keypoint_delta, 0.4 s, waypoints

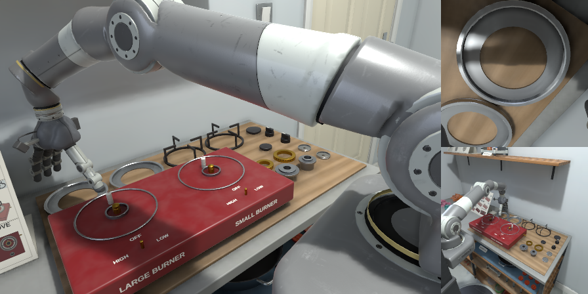R -423 393 670, 0 100 0, -89 0 45, 152, tips 0 -103 170, 30 101 171, 0 101 171, -30 101 172. Base. Camera 1289, -3 43 90, 100 6 0

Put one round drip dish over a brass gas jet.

R501534501499500500500499500t500500500i500500500m500500500r500500500 B500500500
